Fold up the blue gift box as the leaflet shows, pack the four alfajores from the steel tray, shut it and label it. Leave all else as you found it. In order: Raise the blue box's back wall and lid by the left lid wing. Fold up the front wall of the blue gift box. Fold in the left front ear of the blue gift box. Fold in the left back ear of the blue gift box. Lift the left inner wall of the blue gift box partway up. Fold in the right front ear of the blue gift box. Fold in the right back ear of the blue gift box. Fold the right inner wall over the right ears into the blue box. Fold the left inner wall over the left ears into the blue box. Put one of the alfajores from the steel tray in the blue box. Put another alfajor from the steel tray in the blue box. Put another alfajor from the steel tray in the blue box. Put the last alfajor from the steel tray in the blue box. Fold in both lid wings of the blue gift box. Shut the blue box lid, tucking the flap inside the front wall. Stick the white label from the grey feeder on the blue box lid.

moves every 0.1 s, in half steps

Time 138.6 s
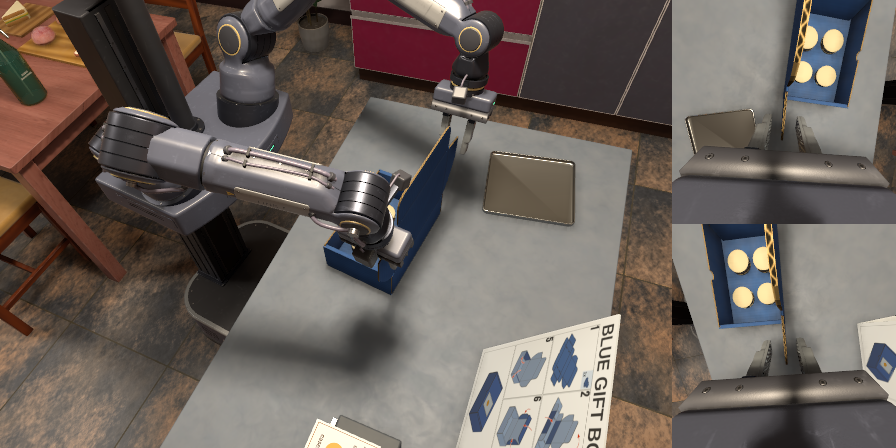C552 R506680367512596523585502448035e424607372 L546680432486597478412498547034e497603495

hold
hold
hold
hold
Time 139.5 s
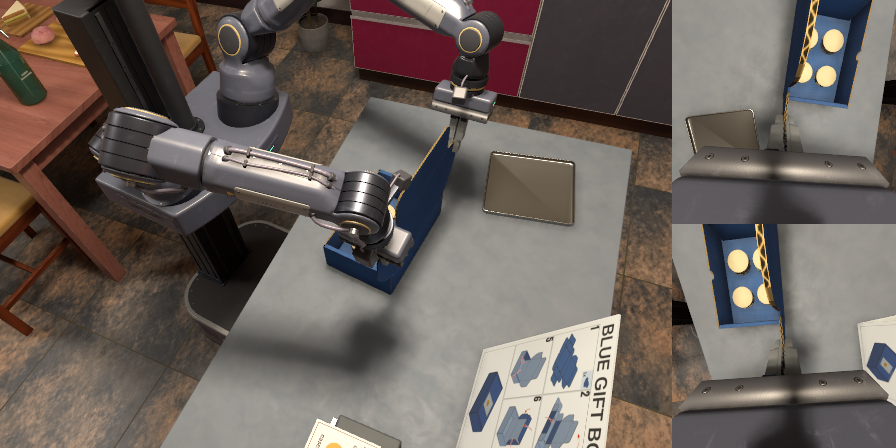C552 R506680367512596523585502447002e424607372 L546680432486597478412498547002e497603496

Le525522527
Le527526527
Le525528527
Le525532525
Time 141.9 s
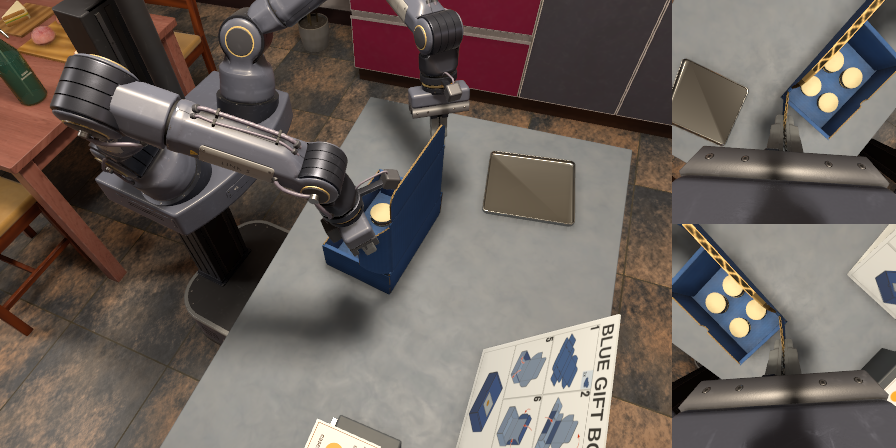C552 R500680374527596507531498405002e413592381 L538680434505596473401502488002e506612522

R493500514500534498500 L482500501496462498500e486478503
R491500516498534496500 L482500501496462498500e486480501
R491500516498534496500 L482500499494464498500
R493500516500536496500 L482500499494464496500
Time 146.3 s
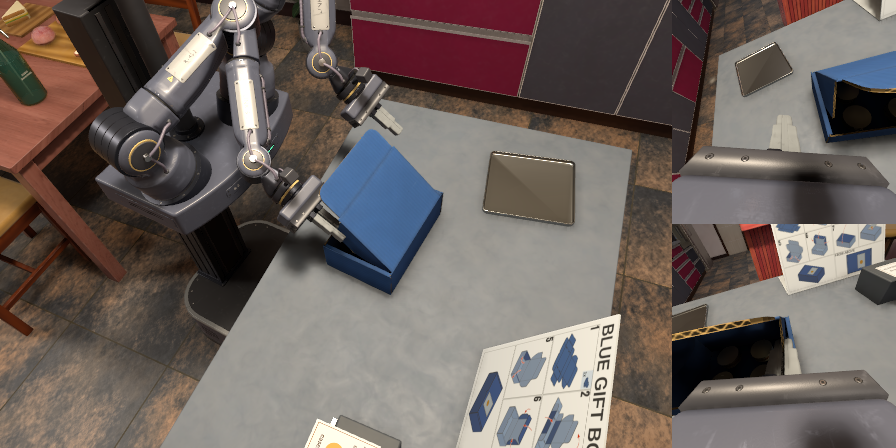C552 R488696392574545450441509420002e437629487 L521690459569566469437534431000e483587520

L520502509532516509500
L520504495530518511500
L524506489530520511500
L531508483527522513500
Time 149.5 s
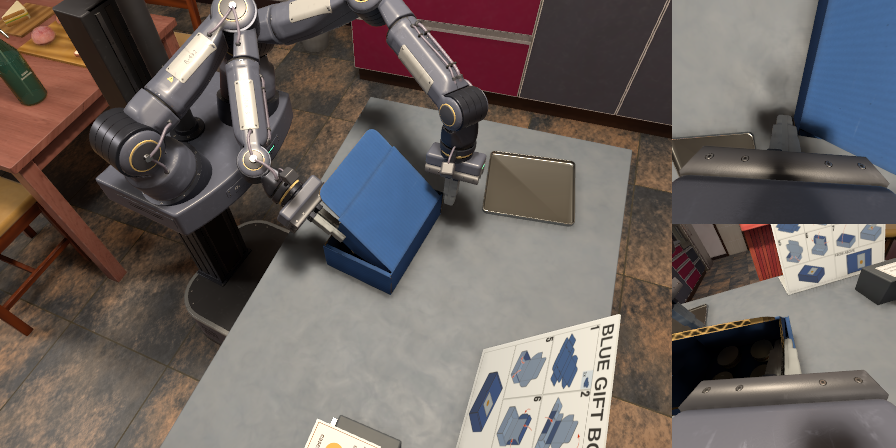C552 R488696392574545450441509420002e437629487 L543708417495599486412502547000e509627491

L445524422498512506500
L449526430498508504500
R498500500502500500520 L460526446
L467526463
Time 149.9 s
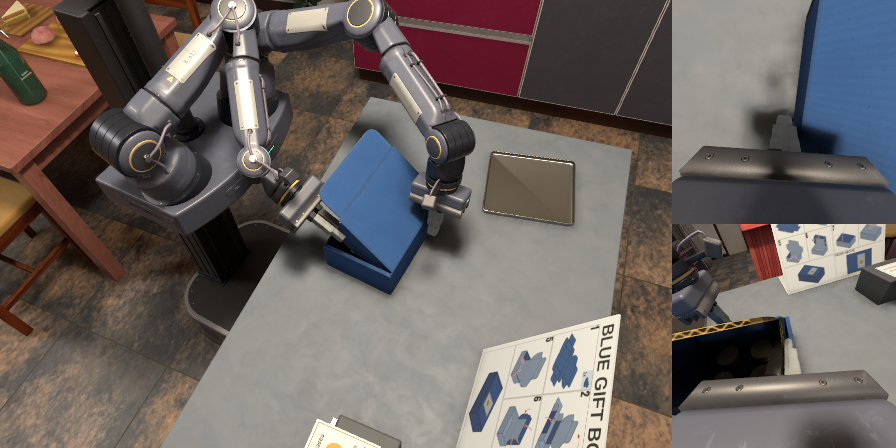C552 R488696392574545450441509420002e437629487 L534713403491598485415500552000e506633479

R498500500500500500500 L471524473500500500500
R496500500498496502500 L479518485
R494498502496494502500 L488512496
R488494504494494504500 L494508500
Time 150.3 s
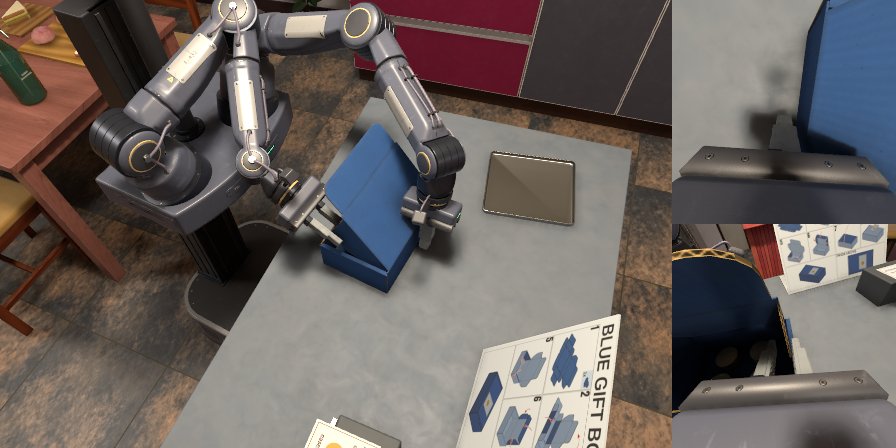C552 R488697392574546451442507419022e437630487 L529718398491598485415500552000e505636475

R482492507494492504500
R486494505e503466484
R494496504498498500500e510432456
Re512420440 Le504506504
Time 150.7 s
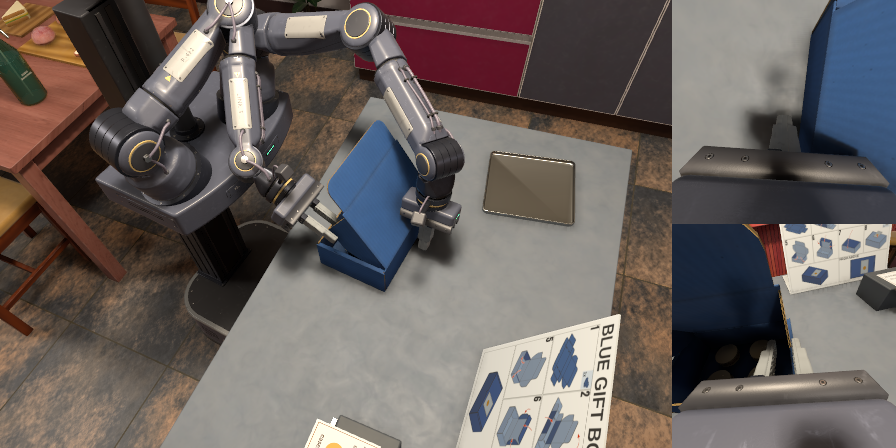C552 R485695393575545453446503416022e437623484 L529718398491598485415500552000e505636475

Re511422432
Re509430428
Re507432420
R498500500e507440418
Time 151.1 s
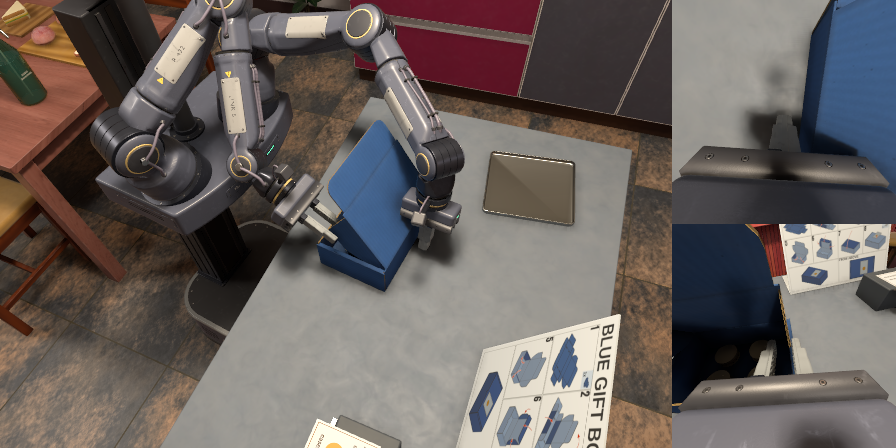C552 R485695393575545452445503416022e439607469 L529719398491598485415500552000e506637476

Re506444412
Re502450408
Re498456406
Re498464404
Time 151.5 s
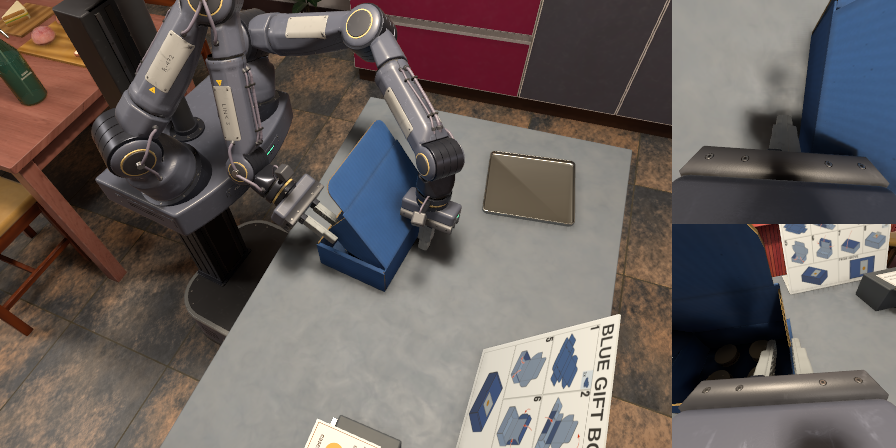C552 R485696393575545452445503416022e439596449 L529719398491598485415500552000e506637476

Re496470404
Re494478402
R490494504500498500478e487482417
R467480517498496502500e472474459
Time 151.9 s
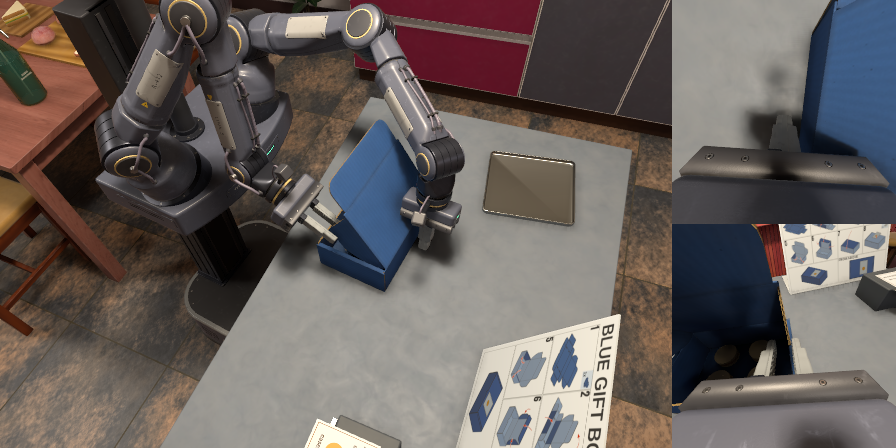C552 R485695393575545453446503416022e438591430 L529718398491598485415500552000e506637476

R451464534496496504500e452462502
R448452550498496506500e425446525
R458444558502500508500e397438530
R473440563506502510500e373438525
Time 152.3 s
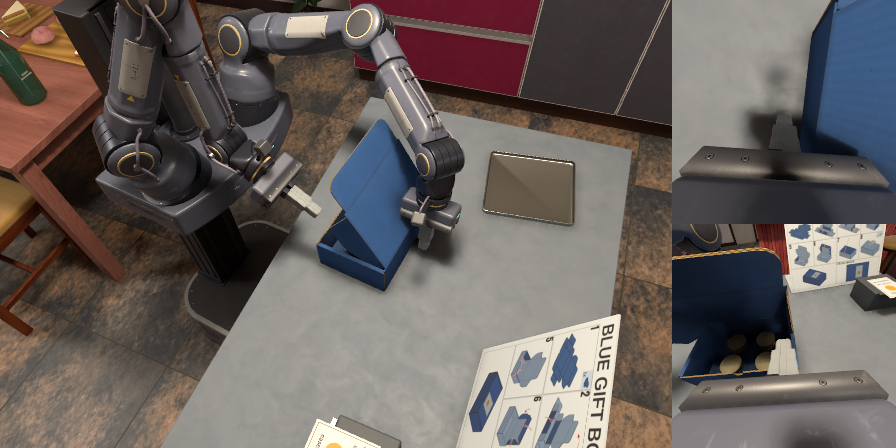C552 R475685402574548454447500415000e421580433 L529718398491598485415500552000e506636476

R491438564508500510500
R515434563508500510500
R532438557508500512500
R538446554508500512500
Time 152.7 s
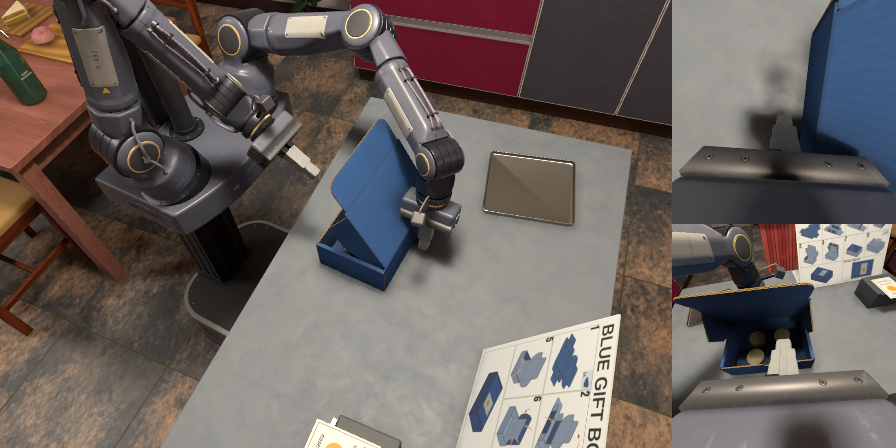C552 R477672416570557457447500415000e396572434 L529718398491598485415500552000e506637476

R538454544506500510500
R537468528506500508500
R533478515506500508500
R524488505
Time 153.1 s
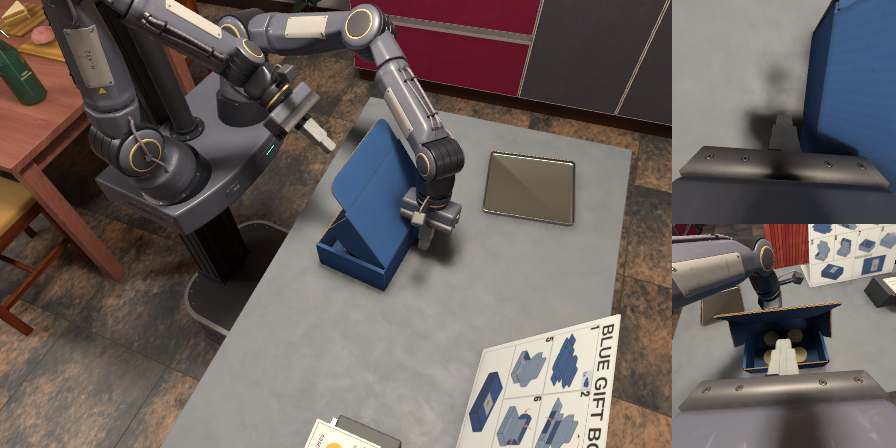C552 R485664423566564460447500415000e394571433 L529718398491598485415500552000e506637476

R514496501500500502500
hold
hold
hold
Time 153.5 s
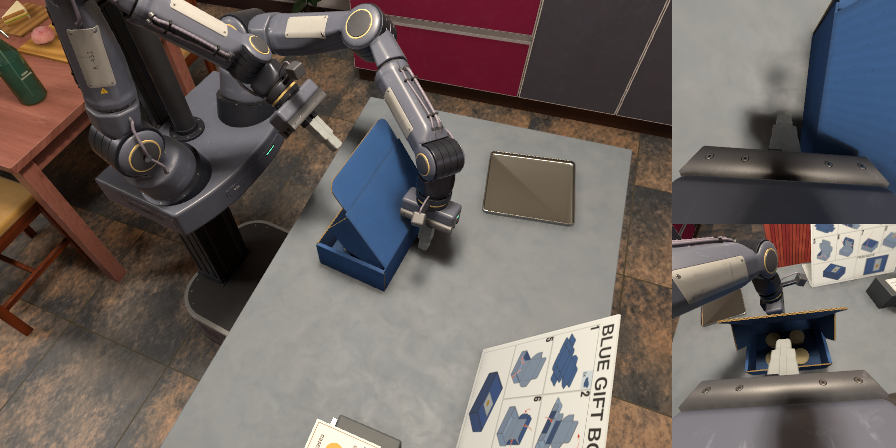C552 R488664423565564460447500415000e395571433 L529718398491598485415500552000e506637476

hold
R498498500
L498500502
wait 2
R519484485500498500500
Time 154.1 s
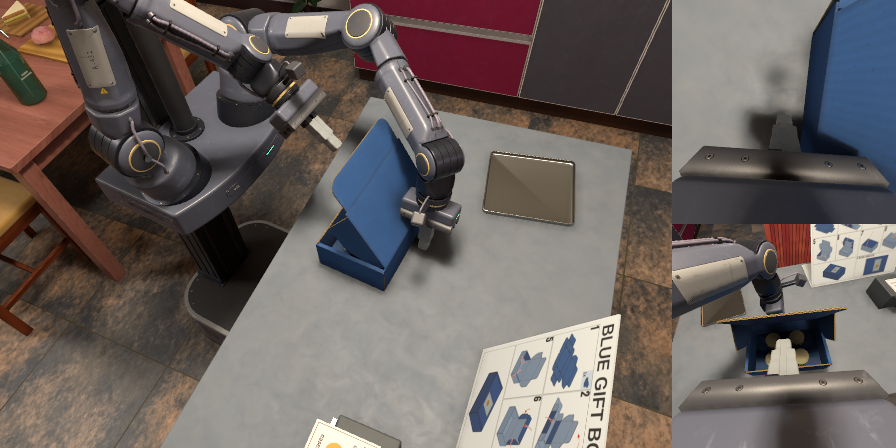C552 R488664423565564460447500415000e395571433 L529719398491598485415500552000e506636476

R537472471500496500500
R535474471
R525484481500498500500
R514496491
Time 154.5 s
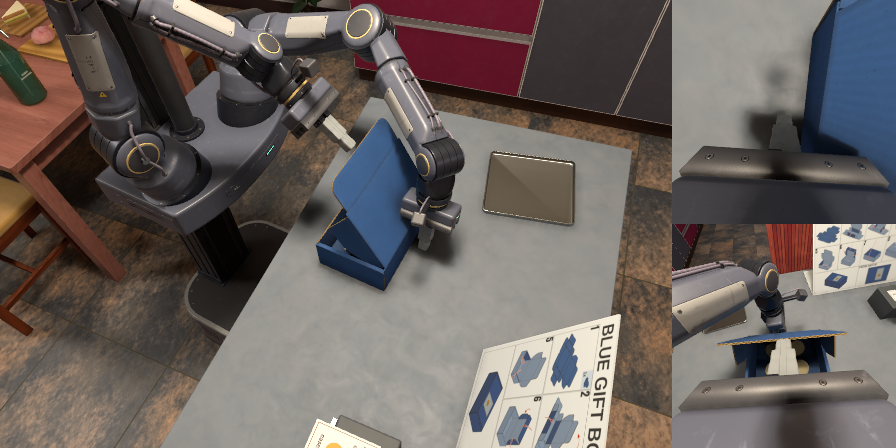C552 R495659417566564461449500414000e397571429 L529719398491598485415500552000e506637476

R506508496
R498518502
R490526506
R486534509
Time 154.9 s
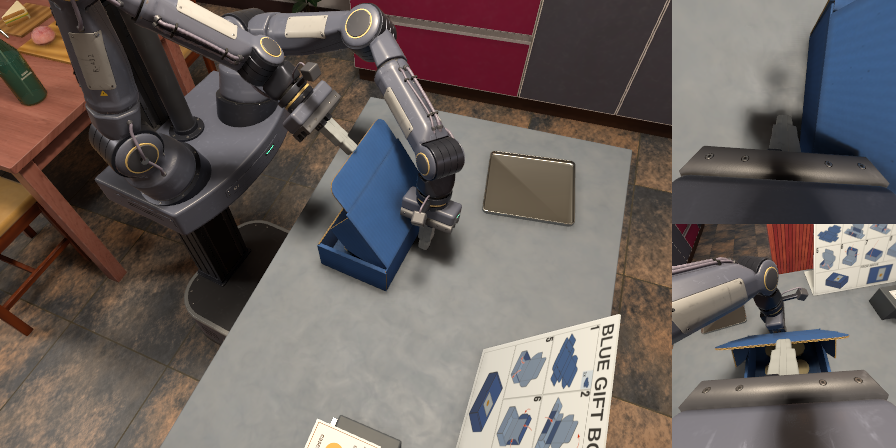C552 R495662417566564461449500414000e398572431 L529718399491598485415500553000e506637476

R484538509
R484540509
R486538509e517508531
R490530506e517506525
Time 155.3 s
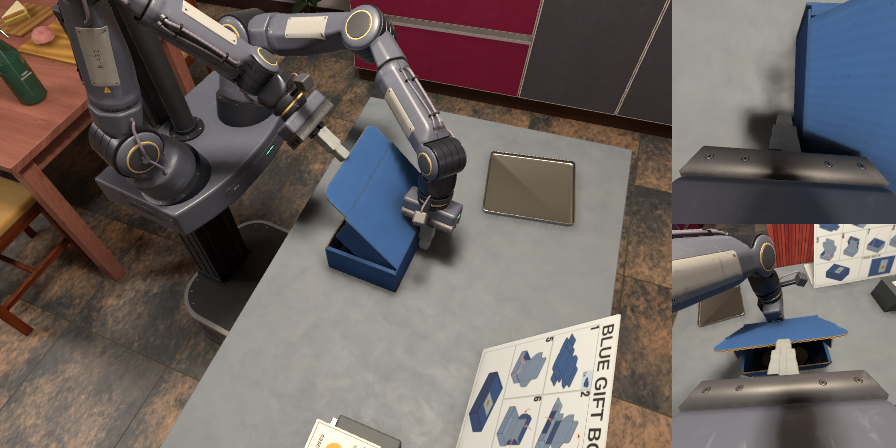C552 R491669420566564461449500414000e400573436 L529718399490598486415499553000e506637476

R494526504e517506519
R494526502e519506517
R492530504e523508519
R490542504e531510523
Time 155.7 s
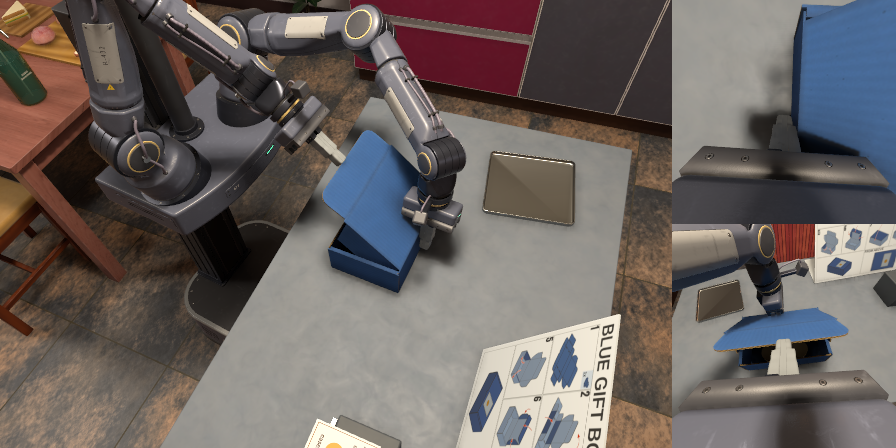C552 R488673421566564461450500414000e402573439 L530718398491598485415500552000e506637476

R486552505e539516526
R492554502e549520524
R500552496e555520518
R502550494e558522512
